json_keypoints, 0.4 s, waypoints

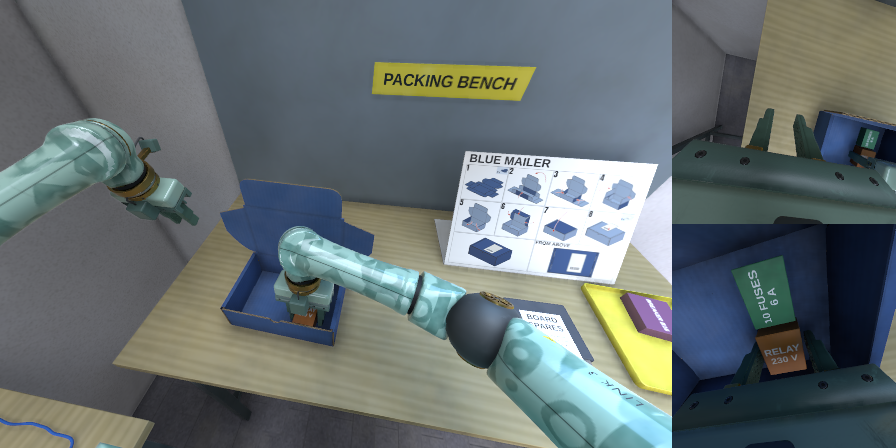R 388 121 877, -8 1 -100, -5 -100 -1, 54. L 480 406 1051, 35 0 -93, 0 -100 0, 29. Base. Head 9 43. Camera 139 14 1406, 72 12 -68, 16 -99 0
{"right": {"points": [397.7, 119.6, 996.8, 390.3, 158.2, 877.5, 386.3, 84.0, 876.9]}, "left": {"points": [437.6, 406.3, 1162.7, 480.1, 381.6, 1050.6, 480.3, 430.1, 1050.5]}, "base": [0.0, 0.0, 0.000], "head": [0.164, 0.748]}

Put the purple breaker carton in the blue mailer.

{"right": {"points": [398.5, 120.0, 1054.8, 391.1, 158.6, 935.5, 387.1, 84.4, 934.9]}, "left": {"points": [437.8, 406.2, 1162.7, 480.3, 381.5, 1050.6, 480.4, 430.0, 1050.4]}, "base": [0.1, 0.0, 0.000]}
